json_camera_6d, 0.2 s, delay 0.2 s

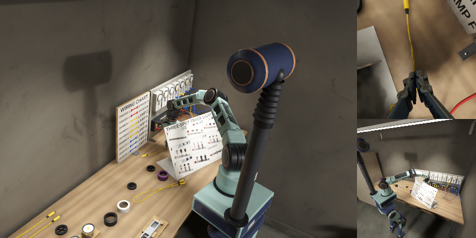R -67 165 1773, -14 89 44, -64 -42 65, 3. Base. Camera 1036, 10 -87 -48
{"arm": {"position": [-0.067, 0.165, 1.773], "rotation": [-0.759, 0.187, -0.624, -0.636, -0.422, 0.646], "gripper": 0.003}, "base": [0.000, 0.000, 0.000]}

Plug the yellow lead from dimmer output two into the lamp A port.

{"arm": {"position": [-0.058, 0.177, 1.790], "rotation": [-0.753, 0.190, -0.630, -0.642, -0.420, 0.641], "gripper": 0.026}, "base": [0.000, 0.000, 0.000]}
